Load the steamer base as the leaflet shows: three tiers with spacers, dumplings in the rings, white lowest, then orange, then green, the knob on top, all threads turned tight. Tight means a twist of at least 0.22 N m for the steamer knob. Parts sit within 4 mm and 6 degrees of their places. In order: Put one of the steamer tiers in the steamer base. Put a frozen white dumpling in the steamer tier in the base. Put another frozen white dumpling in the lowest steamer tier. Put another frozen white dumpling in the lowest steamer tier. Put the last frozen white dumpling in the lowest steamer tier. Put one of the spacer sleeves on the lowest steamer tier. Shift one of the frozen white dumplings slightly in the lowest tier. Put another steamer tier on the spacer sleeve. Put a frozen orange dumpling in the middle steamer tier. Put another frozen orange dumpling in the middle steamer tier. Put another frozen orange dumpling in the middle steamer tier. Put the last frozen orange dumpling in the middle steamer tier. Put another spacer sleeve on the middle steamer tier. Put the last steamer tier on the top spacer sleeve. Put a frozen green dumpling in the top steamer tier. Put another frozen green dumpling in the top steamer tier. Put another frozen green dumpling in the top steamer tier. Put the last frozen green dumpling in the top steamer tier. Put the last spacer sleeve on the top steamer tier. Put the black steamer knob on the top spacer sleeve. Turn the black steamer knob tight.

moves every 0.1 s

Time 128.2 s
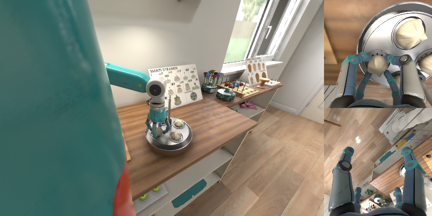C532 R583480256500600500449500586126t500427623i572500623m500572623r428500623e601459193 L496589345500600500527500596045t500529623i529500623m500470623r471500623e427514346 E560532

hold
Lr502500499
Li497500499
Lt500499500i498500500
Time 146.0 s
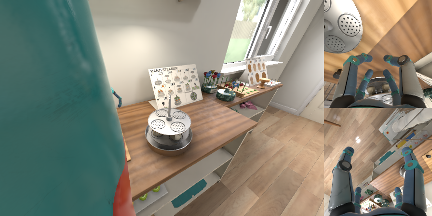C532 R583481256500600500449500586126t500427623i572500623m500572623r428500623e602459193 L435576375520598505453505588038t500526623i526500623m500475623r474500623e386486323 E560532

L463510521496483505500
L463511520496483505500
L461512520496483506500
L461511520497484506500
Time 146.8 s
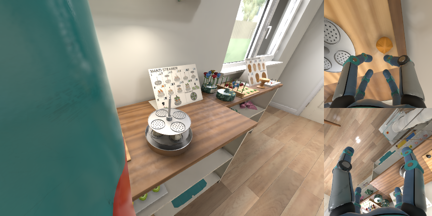C532 R583481256500600500449500586126t500427623i572500623m500572623r428500623e601459193 L402586391503600500416503555038t500526623i526500623m500475623r474500623e393495330 E560532

L482504510500492503500
L489502505500496502500
L495500502500498501500
hold
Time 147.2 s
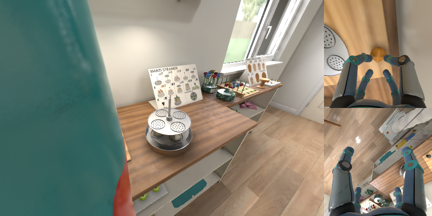C532 R583481256500600500449500586126t500427623i572500623m500572623r428500623e601459193 L397588394500600500412501547038t500526623i526500623m500475623r474500623e396498332 E560532

L500499500
hold
hold
L498509500t500509500i509500500m500491500r491500500
L497519500t500512500i513500500m500487500r488500500
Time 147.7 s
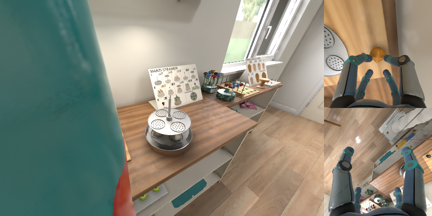C532 R583481256500600500449500586126t500427623i572500623m500572623r428500623e601459193 L397589394500600500412500547041t500528623i527500623m500473623r473500623e397499332 E560532

L499523500500499500500t500511500r489500500
L500520500i507500500
L500517499
L499514499
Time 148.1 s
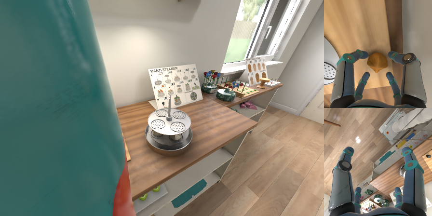C532 R583481256500600500449500586126t500427623i572500623m500572623r428500623e601459193 L396599394500600500411500546063t500538623i538500623m500462623r462500623e402507333 E560532

L499508500
hold
L500499500
hold
Lt500496500i496500500m500504500r504500500
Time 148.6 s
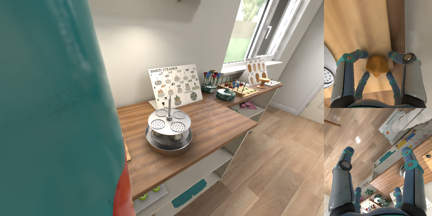C532 R583481256500600500449500586126t500427623i572500623m500572623r428500623e601459193 L396601394500600500411500546063t500538623i538500623m500462623r462500623e404509334 E560532

Lt500495500m500505500r505500500
Lt500495500i495500500
Lt500495500i495500500m500505500r505500500
Lt500495500i495500500m500505500r505500500
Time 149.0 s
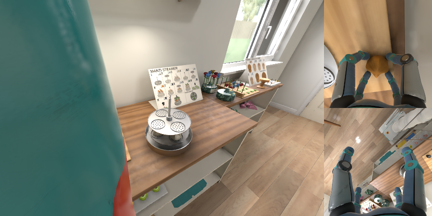C532 R583481256500600500449500586126t500427623i572500623m500572623r428500623e601459193 L396601394500600500411500546051t500532623i533500623m500467623r467500623e404509334 E560532

Lt500495500i496500500m500505500r505500500
Lt500495500i496500500m500505500r505500500
Lt500495500i495500500m500505500r505500500
Lt500500499i501500500m500500499r502500500
Lt500497499i497500499m500504499r503500499
L500496500
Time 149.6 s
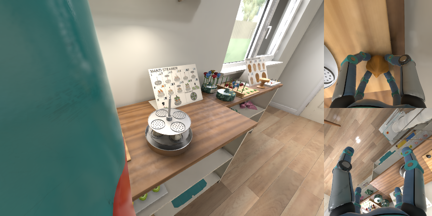C532 R583481256500600500449500586126t500427623i572500623m500572623r428500623e601459193 L396601394500600500411500546045t500529623i531500623m500470623r471500623e404509334 E560532

L499483500i496500499
L500468497
L507464485
L517468474500501500500
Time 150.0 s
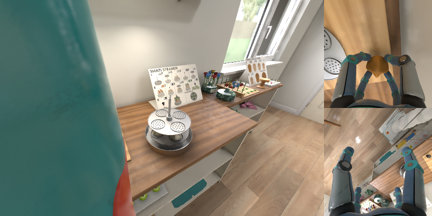C532 R583481256500600500449500586126t500427623i572500623m500572623r428500623e601459193 L398591392500600500411500547044t500528623i530500623m500471623r471500623e395498331 E560532

L531476477500506500500
L544482487500511500500
L550486500500515499500
L551487508499517499500
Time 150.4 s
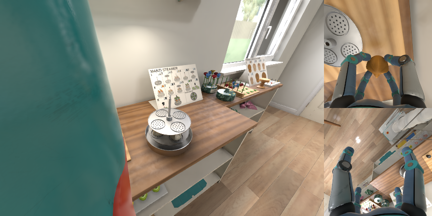C532 R583481256500600500449500586126t500427623i572500623m500572623r428500623e601459193 L415582386500600501419499559043t500528623i530500623m500471623r472500623e392487331 E560532

L551487511499518500500
L551487510500518500500
L552486508500518499500
L551486506500517500500
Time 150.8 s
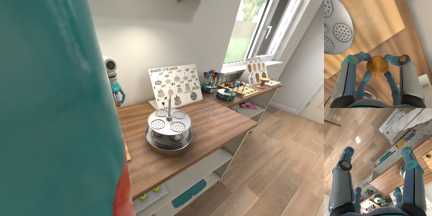C532 R583481256500600500449500586126t500427623i572500623m500572623r428500623e601459193 L437577391500600500438500578043t500528623i530500623m500471623r472500623e401486340 E560532

L552486504500518500500
L552487501500518500500
L552486498500518499500
L552486495500518499500
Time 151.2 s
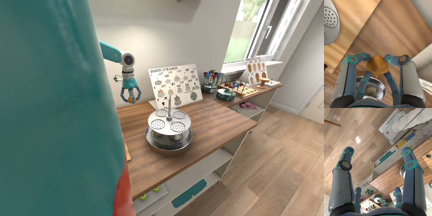C532 R583481256500600500449500586126t500427623i572500623m500572623r428500623e601459193 L460572392500600500461500592043t500528623i530500623m500471623r472500623e411488347 E560532

L551486492500518500500
L552486490500518500500
L551487488500517500500
L551487487500518499500
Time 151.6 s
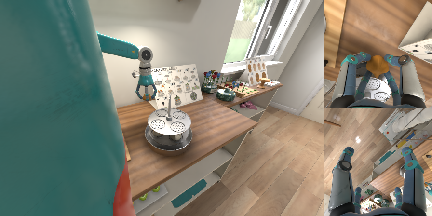C532 R583481256500600500449500586126t500427623i572500623m500572623r428500623e601459193 L483567388500600500487500599043t500528623i530500623m500471623r472500623e422493353 E560532

L550487487500518499500
L551488486500517500500
L551491484500517500500
L549495482500516500500
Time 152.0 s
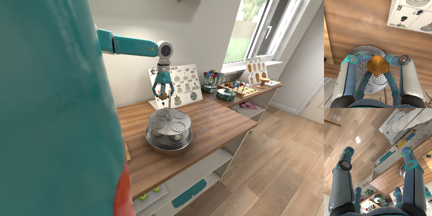C532 R583481256500600500449500586126t500427623i572500623m500572623r428500623e601459193 L505562382500600500514500599043t500528623i530500623m500471623r472500623e437499357 E560532

L547498476500511500500
L542499470500506499500e534518498
L529501463500503499500
L516504458
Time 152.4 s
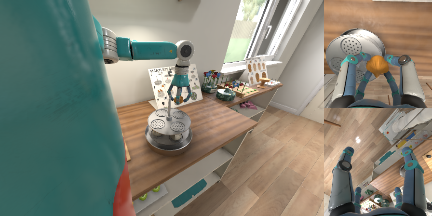C532 R583480256499600500449500586126t500427623i572500623m500572623r428500623e601458193 L523562369500600500525500597043t500528623i530500623m500471623r472500623e451506356 E560532

L506504465
L502503474
L500501486
L499500493
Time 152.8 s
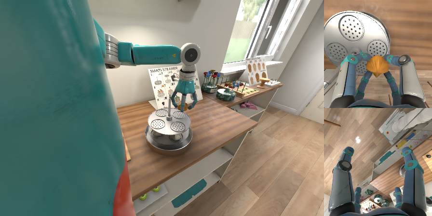C532 R583480256500600500449500586126t500427623i572500623m500572623r428500623e601458193 L525564358500600500525500597043t500528623i530500623m500471623r472500623e452509355 E560532

hold
hold
hold
hold
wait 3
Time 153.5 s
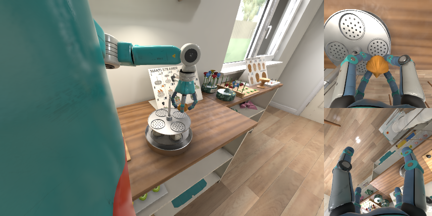C532 R583480256500600500449500586126t500427623i572500623m500572623r428500623e601458193 L525564357500600500525500597043t500528623i530500623m500471623r472500623e452509355 E560532

L496510507
L493521514501500501500
L493524511
L496519505
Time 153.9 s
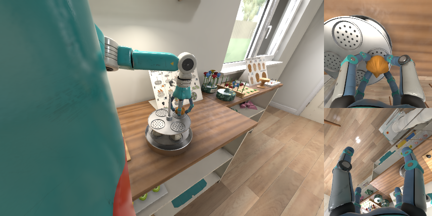C532 R583480256500600500449500586126t500427623i572500623m500572623r428500623e601458193 L523573361499600500525500597043t500528623i530500623m500471623r472500623e451511354 E560532

L498510501
hold
L500499500
hold
Lt500499499i497500499m501502499
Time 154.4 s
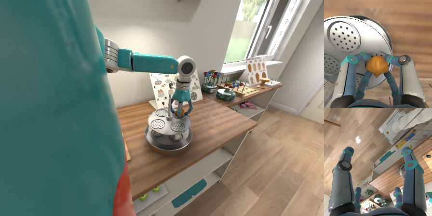C532 R583480256500600500449500586126t500427623i572500623m500572623r428500623e601458193 L523575362499600501525500597044t500528623i530500623m500471623r472500623e451512353 E560532

Lt500499500i499500500m500501500r501500500
Lt500501500i501500500m500499500r499500500
Lt500502500i503500500m500498500r498500500
Lt500503500i504500500m500497500r496500500
L499499499t500505500i505500500m500495500r495500500
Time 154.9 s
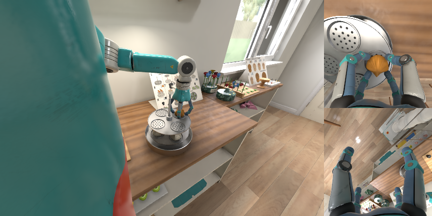C532 R583480256500600500449500586126t500427623i572500623m500572623r428500623e601458193 L523575362499600501525499597048t500531623i533500623m500469623r469500623e451512353 E560532

Lt500507500i505500500m500494500r493500500
hold
hold
hold
L499496500
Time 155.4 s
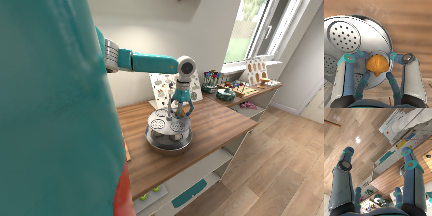C532 R583480256500600500449500586126t500427623i572500623m500572623r428500623e601458193 L523575362499600501525499597060t500537623i537500623m500463623r463500623e451512353 E560532

L499483500
L500470502
L500468516
L498474531
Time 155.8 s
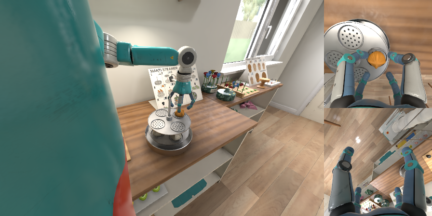C532 R583480256500600500449500586126t500427623i572500623m500572623r428500623e601458193 L523565365500600501525499597060t500537623i537500623m500463623r463500623e451507356 E560532

L486485538
L473494537
L463499529
L460498521
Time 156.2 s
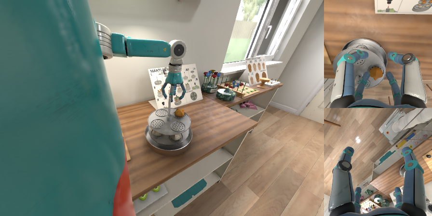C532 R583480256499600500449500586126t500427623i572500623m500572623r428500623e601458193 L513562380499600501525500597060t500537623i537500623m500463623r463500623e444501357 E560532

L466498514
L475499509
L487499504
hold
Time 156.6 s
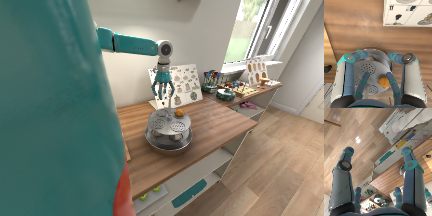C532 R583480256499600500449500586126t500427623i572500623m500572623r428500623e601458193 L502562384500600501525499597060t500537623i537500623m500463623r463500623e436497357 E560532

hold
hold
L499499500 B493500500
B480500500
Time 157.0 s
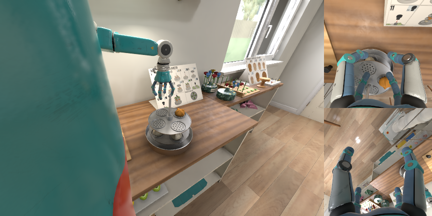C533 R583481256499600499449500586126t500427623i572500623m500572623r428500623e601458193 L501562384499600501525500597060t500537623i537500623m500463623r463500623e435496357 E560532

B466500500
B455500502
B447500502
B442500502
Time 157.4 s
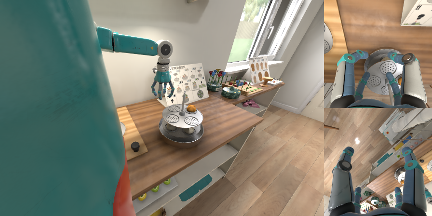C532 R583480256500600500449500586126t500427623i572500623m500572623r428500623e604458195 L502562384500600501525499597060t500537623i537500623m500463623r463500623e438497358 E560532

B441499502
B443499503
B451500501
B461500501
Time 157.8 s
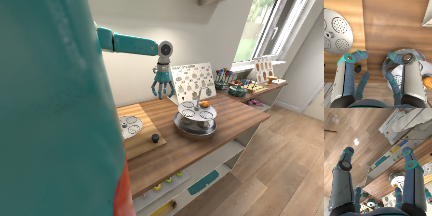C532 R583480256500600500449500586126t500427623i572500623m500572623r428500623e604459195 L502561384500600501525499597060t500537623i537500623m500463623r463500623e438497358 E560532

B474500501
B488500501
hold
hold
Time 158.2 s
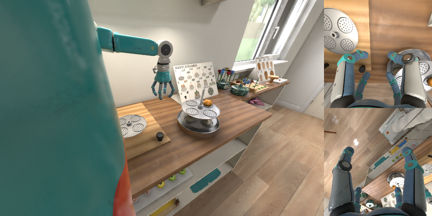C532 R583480256499600500449500586126t500427623i572500623m500572623r428500623e601458193 L502562384500600501525499597060t500537623i537500623m500463623r463500623e435497357 E560532

hold
hold
hold
hold
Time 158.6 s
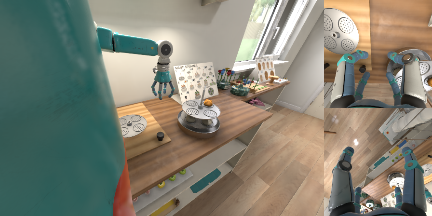C532 R583480256500600500449500586126t500427623i572500623m500572623r428500623e601458193 L502562384500600501525499597060t500537623i537500623m500463623r463500623e436497357 E560532

hold
hold
hold
hold
